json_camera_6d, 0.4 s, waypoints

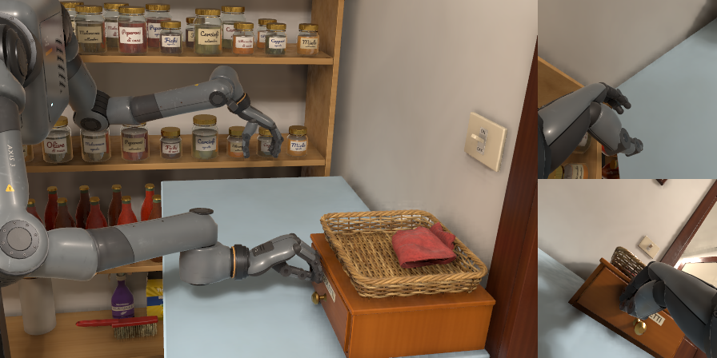R 82 180 1108, 73 58 36, 66 -74 -15, 0, tips 17 40 123, 24 52 124, 6 48 123, -13 51 121. L -22 -74 1587, -4 94 35, -96 6 -28, 62, tips 17 -7 123, 27 -86 124, 6 -86 125, -16 -86 121. Base. Camera 630, 4 -93 -36
{"right": {"position": [0.082, 0.180, 1.108], "rotation": [-0.175, -0.349, 0.921, 0.656, -0.738, -0.155], "gripper": 0.000, "thumb": [0.017, 0.040, 0.123], "index": [0.024, 0.052, 0.124], "middle": [0.006, 0.048, 0.123], "ring": [-0.013, 0.051, 0.121]}, "left": {"position": [-0.022, -0.074, 1.587], "rotation": [0.280, 0.347, -0.895, -0.959, 0.062, -0.276], "gripper": 0.062, "thumb": [0.017, -0.007, 0.123], "index": [0.027, -0.086, 0.124], "middle": [0.006, -0.086, 0.125], "ring": [-0.016, -0.086, 0.121]}, "base": [0.000, 0.000, 0.000]}

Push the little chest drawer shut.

{"right": {"position": [0.088, 0.180, 1.110], "rotation": [-0.178, -0.348, 0.920, 0.657, -0.738, -0.152], "gripper": 0.000, "thumb": [0.017, 0.043, 0.123], "index": [0.024, 0.051, 0.124], "middle": [0.006, 0.050, 0.124], "ring": [-0.013, 0.052, 0.121]}, "left": {"position": [-0.022, -0.073, 1.588], "rotation": [0.280, 0.347, -0.895, -0.959, 0.061, -0.276], "gripper": 0.062, "thumb": [0.017, -0.007, 0.123], "index": [0.027, -0.086, 0.124], "middle": [0.006, -0.087, 0.125], "ring": [-0.016, -0.087, 0.121]}, "base": [0.000, 0.000, 0.001]}
